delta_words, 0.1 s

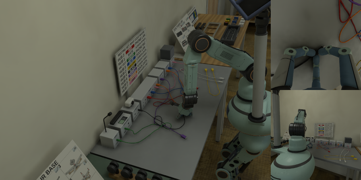R 205 1173 1441, -9 86 50, 77 -26 58, 10, tips 0 -10 132, 14 8 131, -10 7 132. Base. Camera 1977, -5 55 83, 100 9 0

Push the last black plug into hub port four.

R right 1 up 3 away 2 tipaway 0 close 10t500501499i496497498m505495496
